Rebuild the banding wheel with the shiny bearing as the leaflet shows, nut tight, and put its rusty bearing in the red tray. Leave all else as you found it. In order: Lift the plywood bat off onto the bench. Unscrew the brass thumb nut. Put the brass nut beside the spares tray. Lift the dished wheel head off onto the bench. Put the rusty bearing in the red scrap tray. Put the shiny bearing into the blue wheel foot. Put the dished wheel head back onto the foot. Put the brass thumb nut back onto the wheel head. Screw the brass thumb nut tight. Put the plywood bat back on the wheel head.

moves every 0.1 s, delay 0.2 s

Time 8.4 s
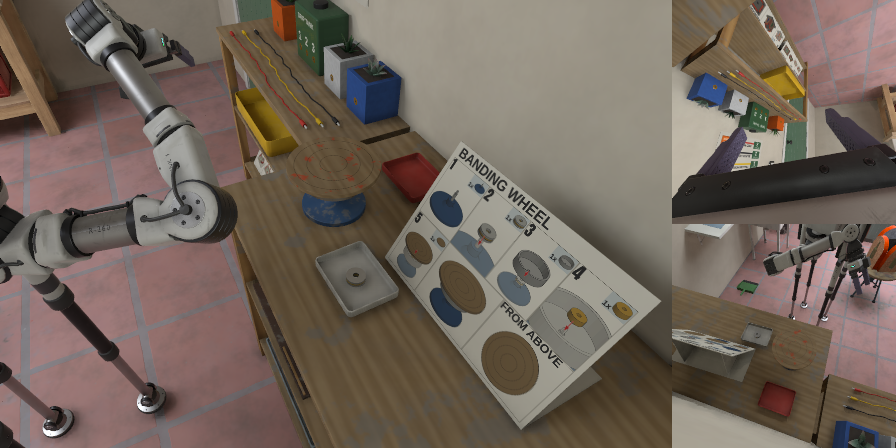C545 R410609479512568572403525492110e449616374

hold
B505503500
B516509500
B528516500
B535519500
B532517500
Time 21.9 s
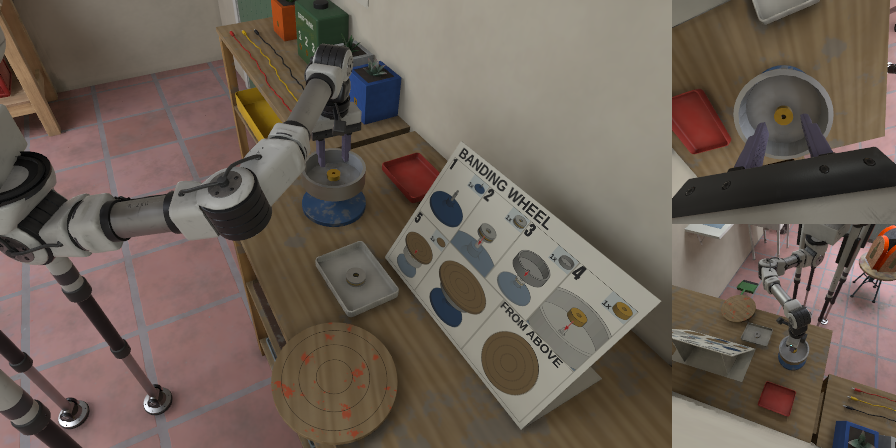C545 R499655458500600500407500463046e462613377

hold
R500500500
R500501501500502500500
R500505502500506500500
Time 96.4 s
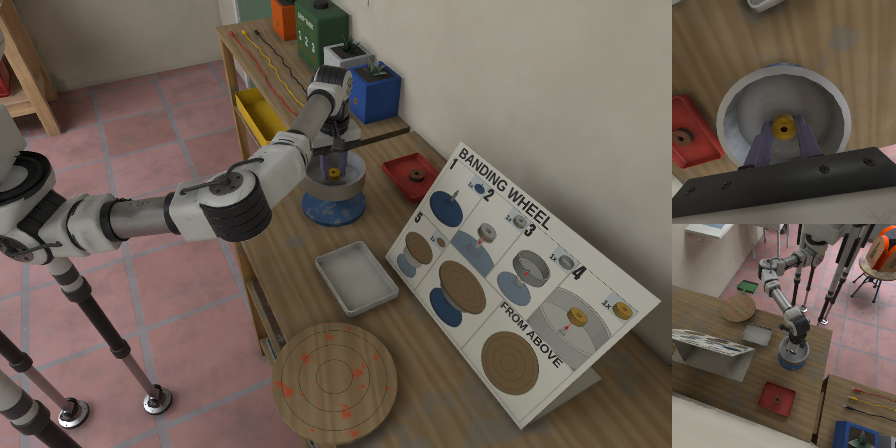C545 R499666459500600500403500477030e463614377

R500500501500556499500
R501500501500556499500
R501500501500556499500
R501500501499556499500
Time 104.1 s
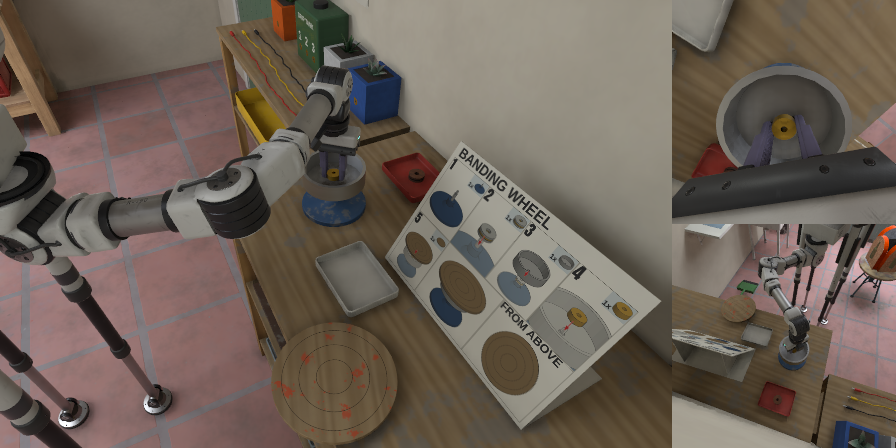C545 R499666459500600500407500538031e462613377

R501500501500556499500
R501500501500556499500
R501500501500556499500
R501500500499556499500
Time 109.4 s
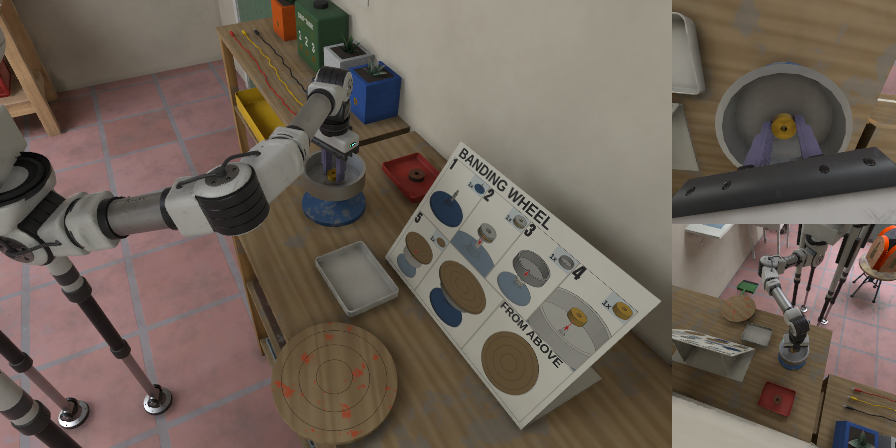C545 R499666459500600500435500576031e462611377

R500500500499549500500
R500500500499549500500
R500500500499549500500
R500500500499546500500e499495502
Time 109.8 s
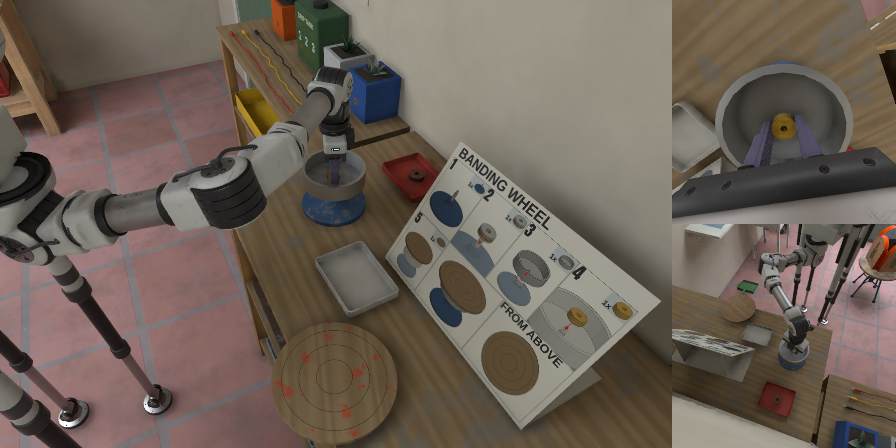C545 R499666459500600500502500600031e461608377

R500500500499535500500
R500500500499523500500
R500500500499517500500
R500500500499516500500
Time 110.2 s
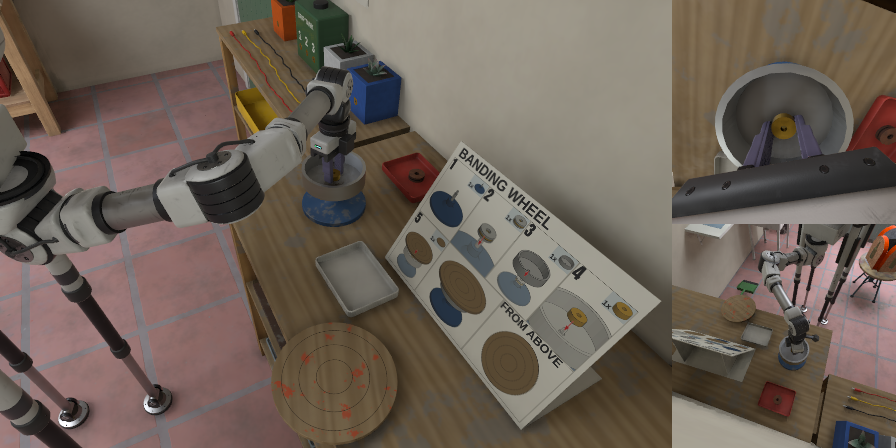C545 R499667459500600501562500578031e460605377

R500500501499516500500
R500500501500516500500
R500500500500516500500
R501500500500516500500
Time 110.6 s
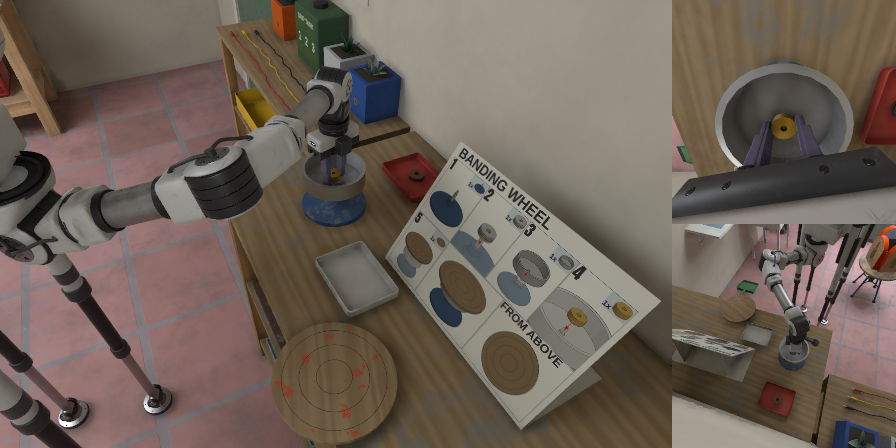C545 R499667459500600500579500561031e460604378

R500500500500516500500
R500500500500516500500
R500500500500516500500
R500500500500516500500
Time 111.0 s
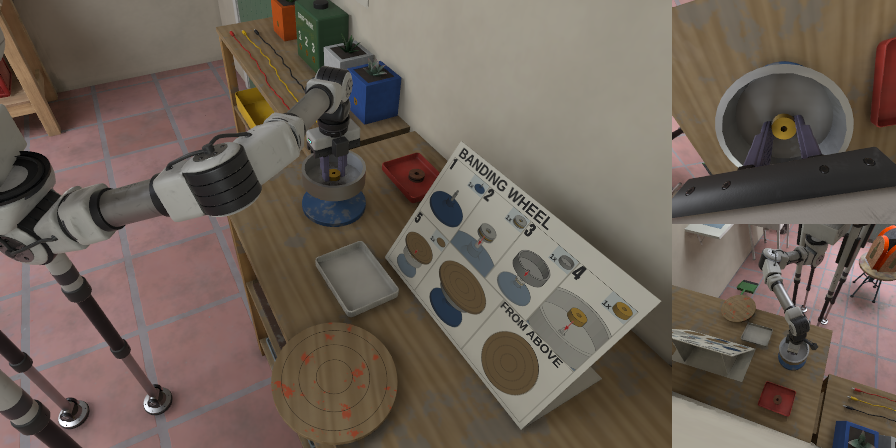C545 R499667459500600500591500541030e459602378

R501500500500513500500
R500500500500495500500
R500500500
hold
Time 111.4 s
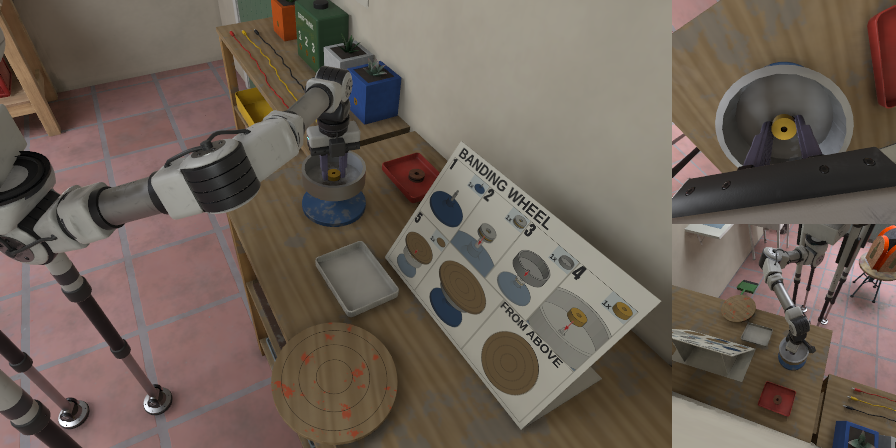C545 R499667459500600500598500522031e459601379

hold
hold
R500500500500502500500
R500500500500504500515
R500500500500504500511
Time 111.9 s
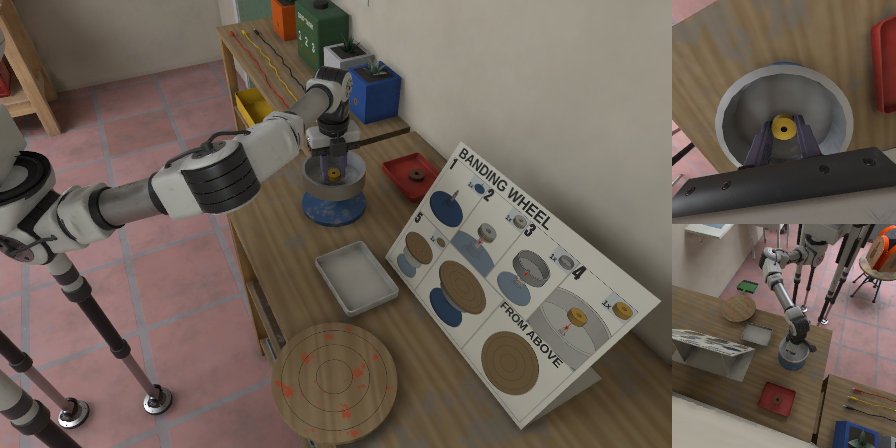C545 R499667459500600500596500529030e459602378

hold
hold
R500498500
R500486500501499500500
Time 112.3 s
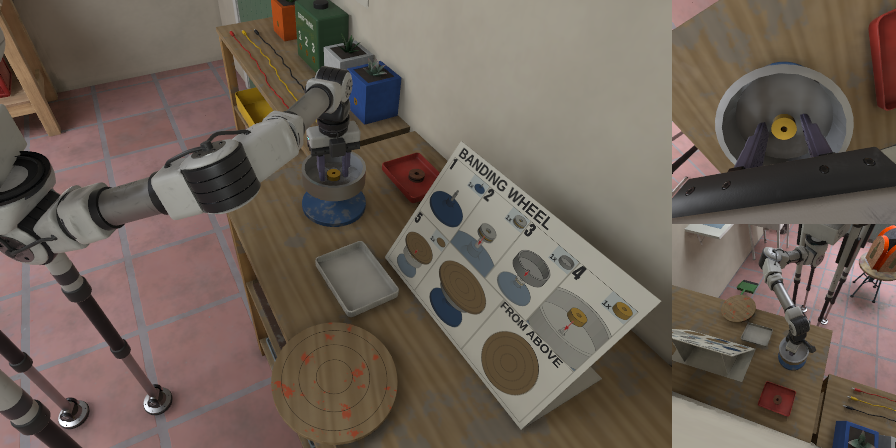C545 R499667459500600500597500526042e459601378

R500473498502498499500e498496492
R499466487507496496500e496497471
R498468475511492493500e493503449
R497478461513491492500e489512434
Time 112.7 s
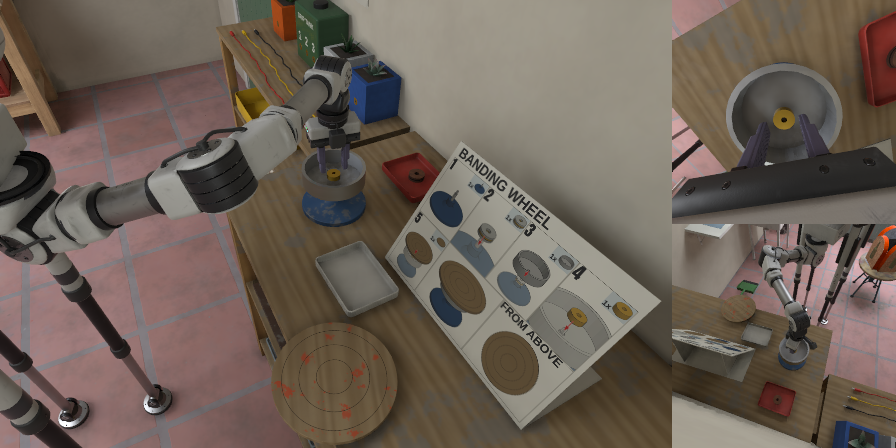C545 R499659459502600503596498528041e458600377

R496490453513492492503e482516428
R495499449511492492500e475518428
R494502448510492492500
R494504449510493493496
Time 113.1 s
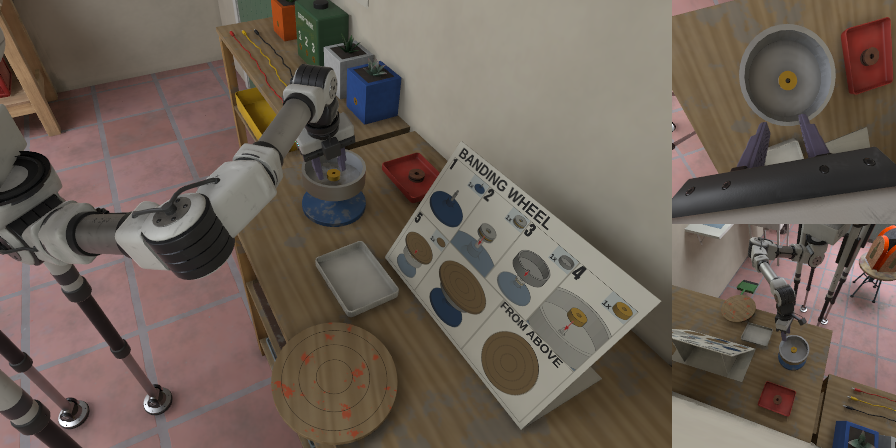C545 R498651441513597522591480537041e453604351

R494506449510493493500
R495507449510493492500
R495508449510493491506
R494507450510493491500
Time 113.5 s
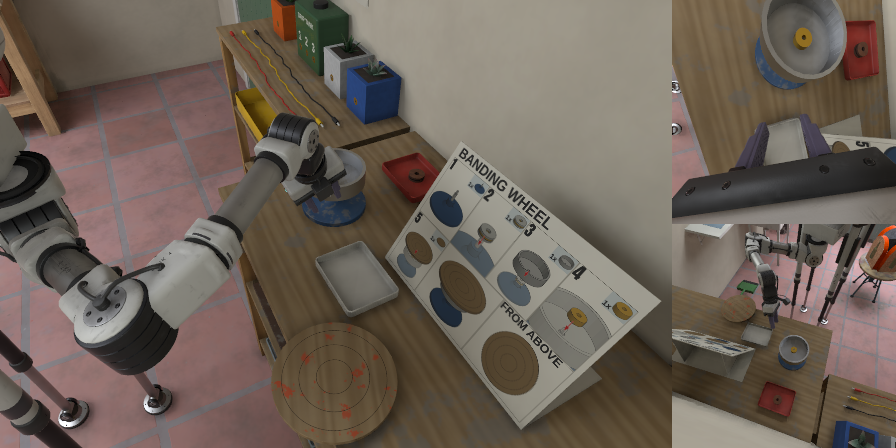C545 R495653419521590538583463542044e439614323

R494507450509493491500
R495507449509494490500
R495507449509494490500e451547480
R494507449509494490500
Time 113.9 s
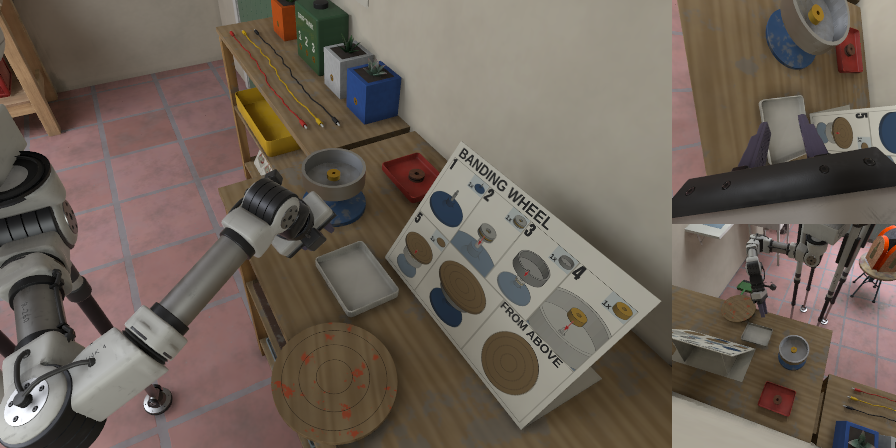C545 R493656396528580553572446544040e418630305

R495507449509494489500
R495506449509495488500
R494506449509495489500
R494506448508495489500
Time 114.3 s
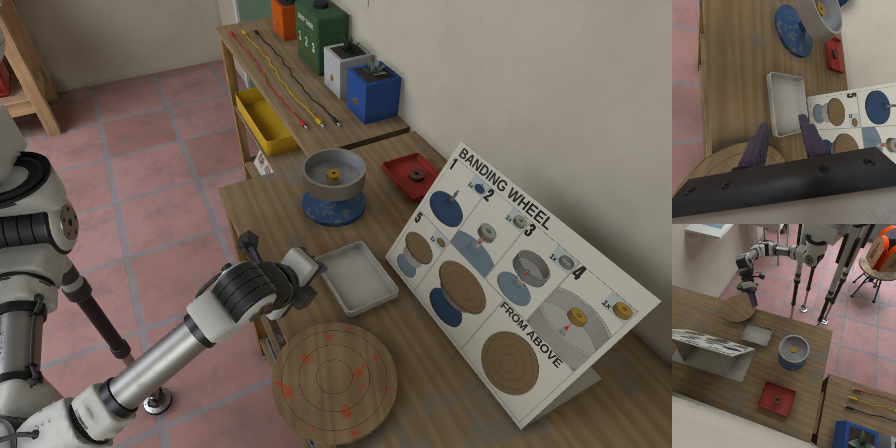C545 R491658374536566566557429541040e397650298

R495506448508495488500
R495505448508496488500
R495506449508496488500
R494506448508496488500
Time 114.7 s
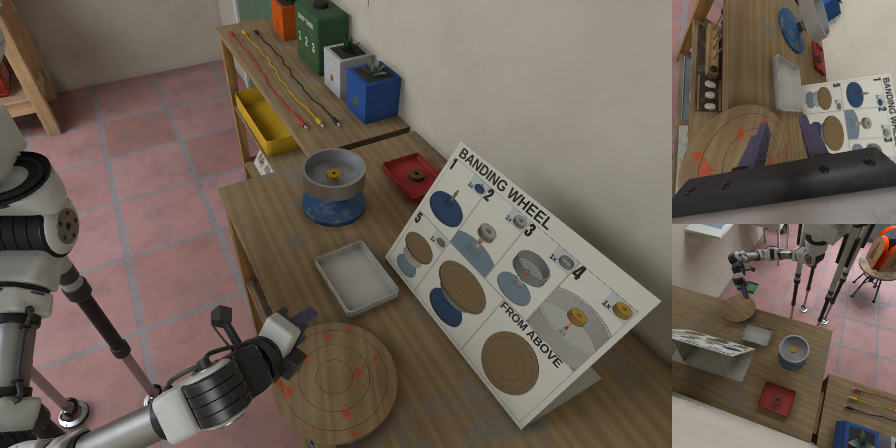C545 R488661351541550576541415534040e383666300

R494506448508497488500
R495505448508498487500
R495505450507498488500
R495504458506498490500
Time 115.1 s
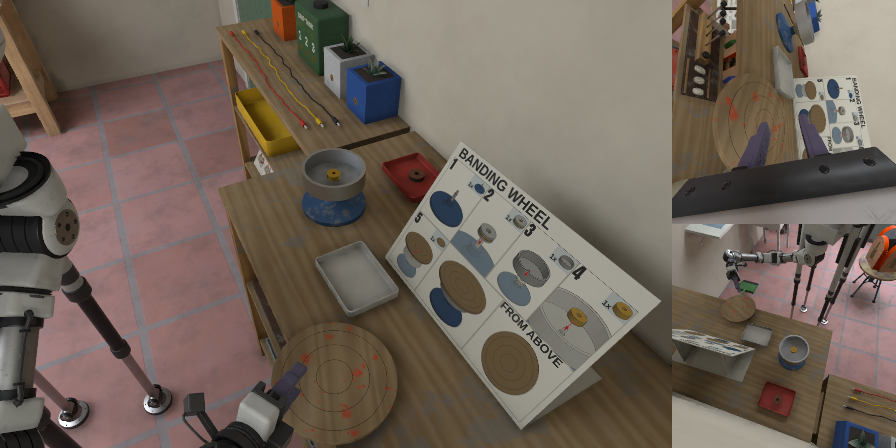C545 R485663328545533583523406525040e378675304

R497503470505499493500
R499501484502499496500
hold
R500500500500500500500
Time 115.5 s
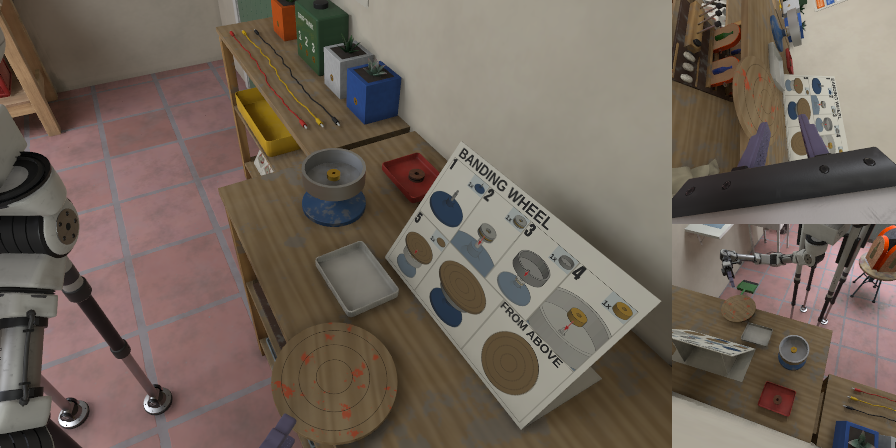C545 R484665312547519586509402516040e381677305

hold
R500502501500500500496
R500512501503500498500
R500526501506500497500
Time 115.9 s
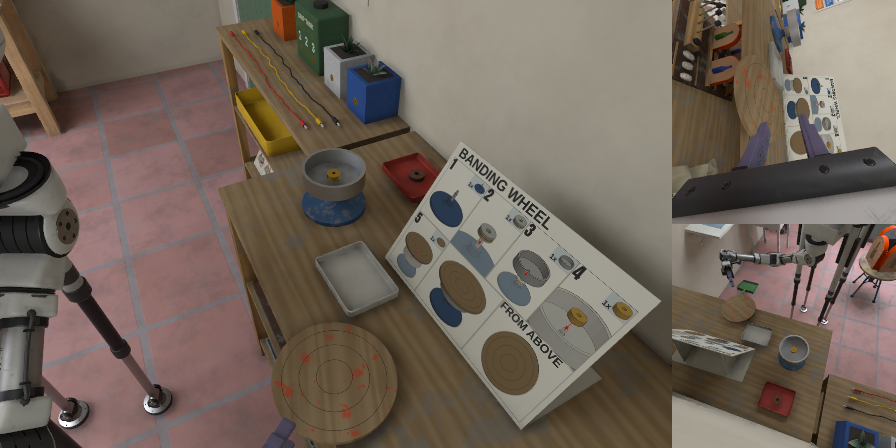C545 R484665311546519587509402517040e381677305

R501538502510501495506
R503542505511501494490
R508533514508500496492
R512519522504500498486
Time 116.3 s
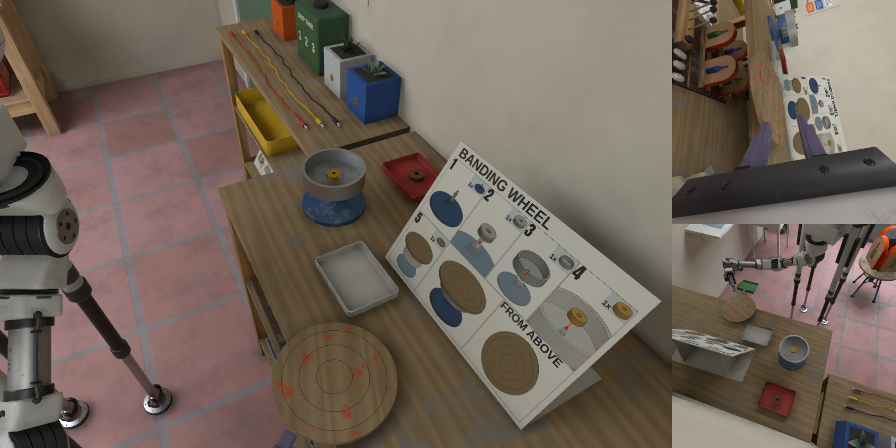C545 R484678312548506588503400506036e381684310

R513507525
R512502523
R508500514
hold
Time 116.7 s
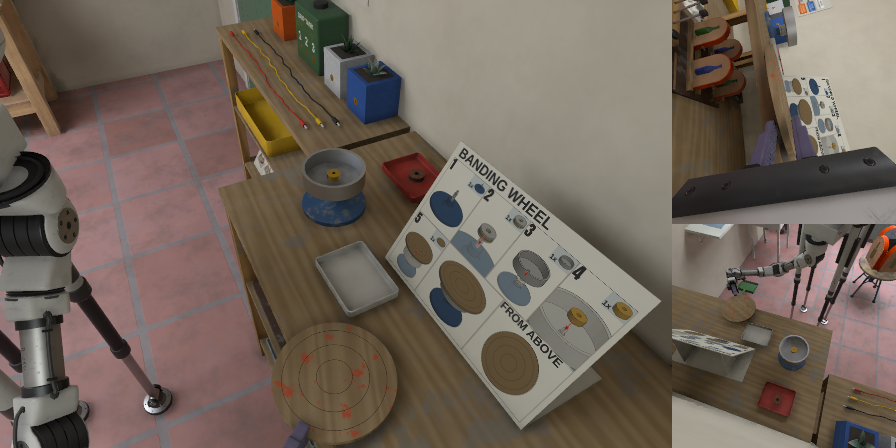C545 R489685321548500588500400500022e384692316

hold
R499500500500500500478
hold
R500500500
hold
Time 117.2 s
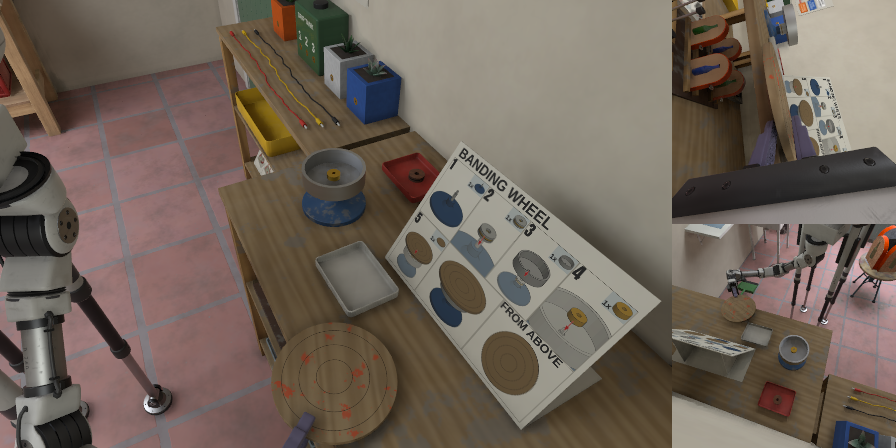C545 R490685324548500588500400500022e384693317

hold
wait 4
R500488500
R500475501
R501463507501498500500
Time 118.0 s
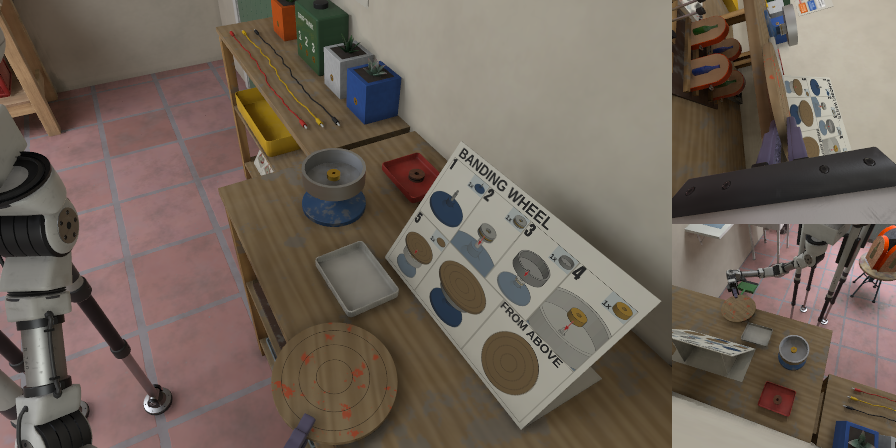C545 R490685324548500588500400500010e384693317

R503458517501496499500
R505462531501496499500
R507470542501496499500
R509478550502496500500
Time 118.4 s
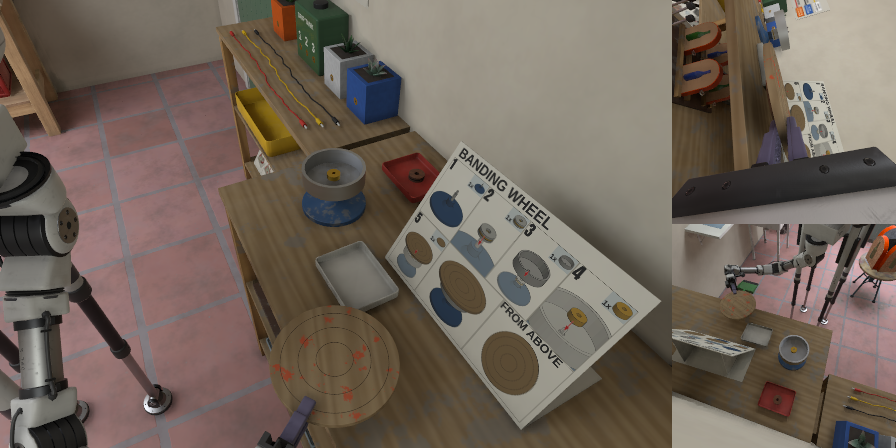C545 R491671327545501589501400501010e385689314

R510482552502496500500
R509484552501496499500
R509485552501496499500
R508486553501496499500
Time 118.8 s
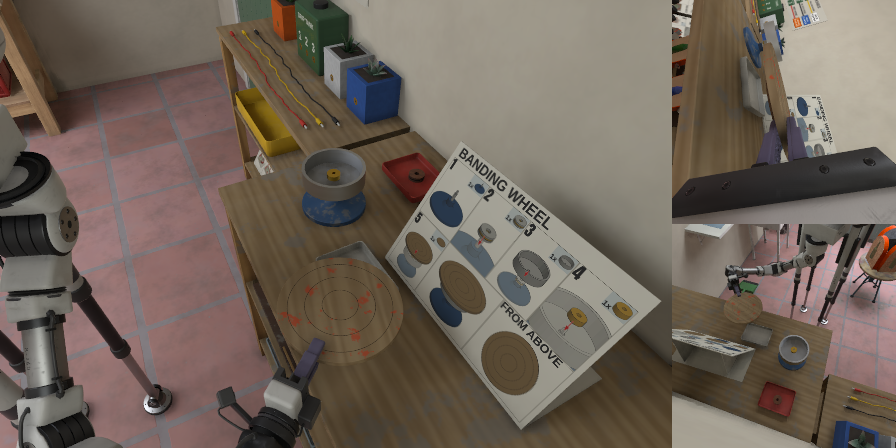C545 R494661347541501591501400501010e388690315

R507487553501497500500
R506488553501497500500
R505490554502496499500
R502491555502496499500
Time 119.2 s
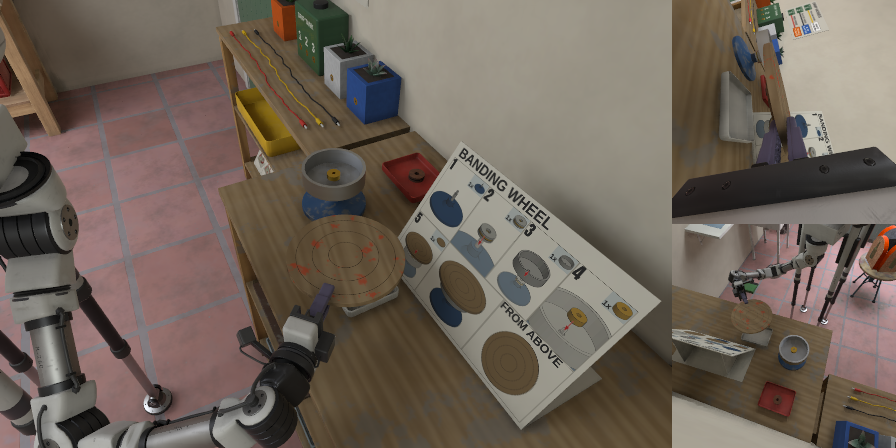C545 R498655370536502593501400501010e394690317

R500493555501496500500
R497496554501496500500
R495498554501495499500
R493500555501496499500
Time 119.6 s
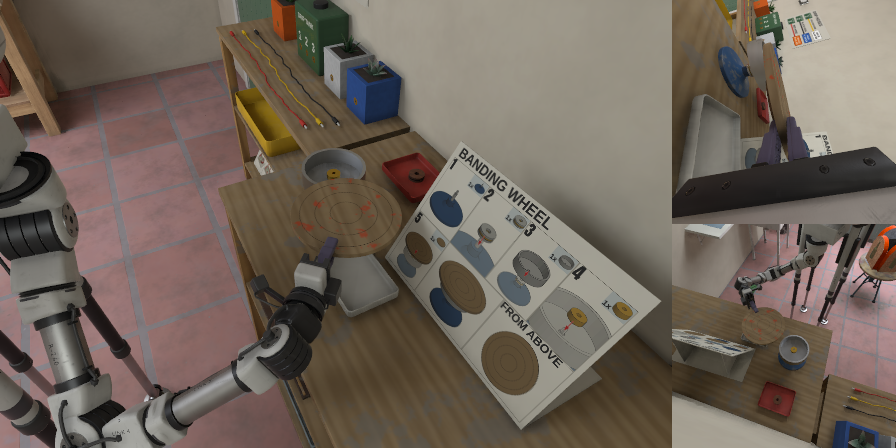C545 R499651394530501595501400501010e402690320

R492501555501496500500
R493502554501496500500
R495503552501496500500
R497503543
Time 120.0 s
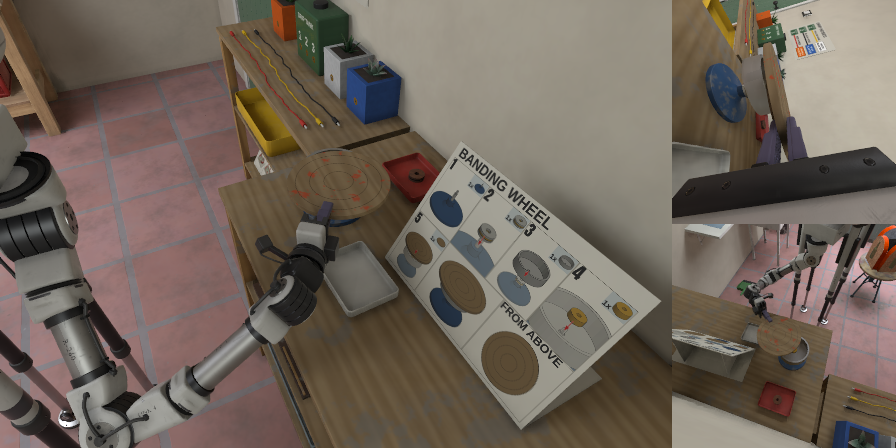C545 R497651418525501597500400501010e410690324

R500502532501498499500
R501500516
R501500504
hold
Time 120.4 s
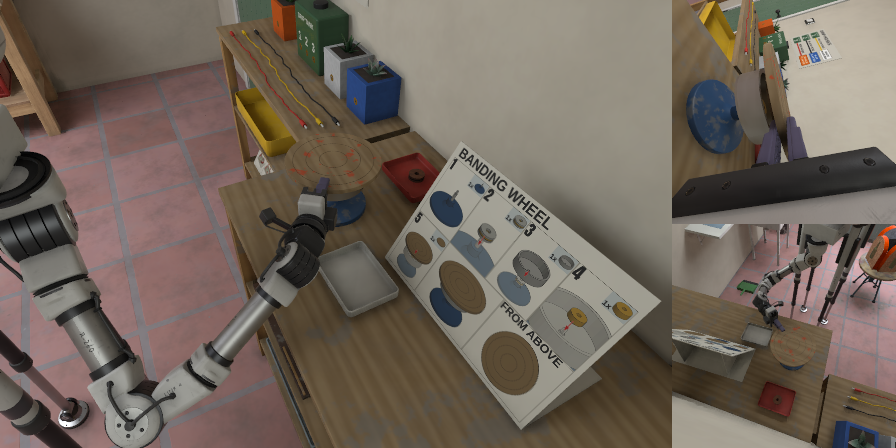C545 R495653437520501598500400501010e418689329

R500499499502500500500
R500499500
R500499500502500500500
R500503500
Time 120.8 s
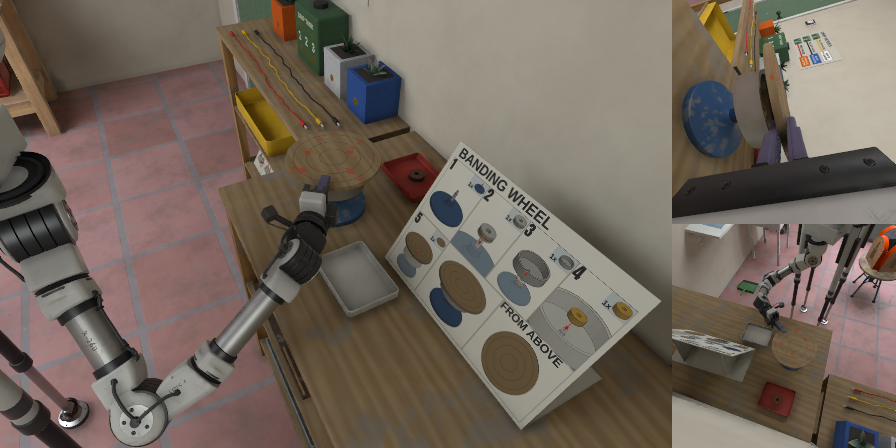C545 R495653438520501598500400501010e419689329

R501507501503500499500
R501508501
R500507500
R499506499
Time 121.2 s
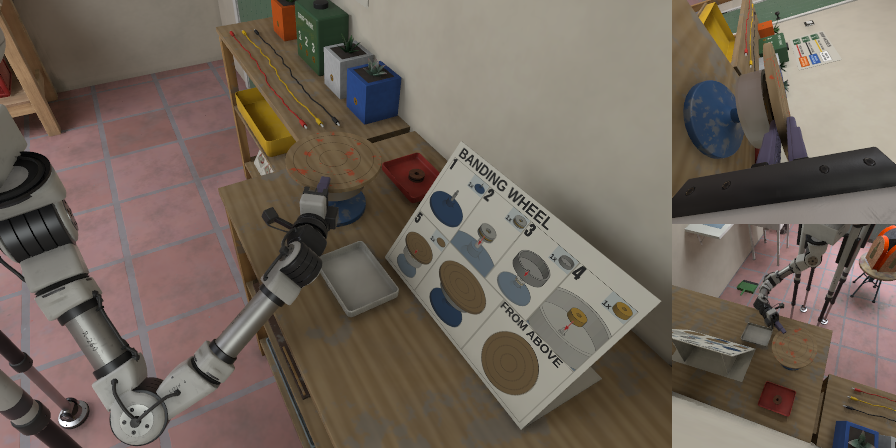C545 R496655438520499598500400499010e418691331

R499506500
hold
hold
R500499500
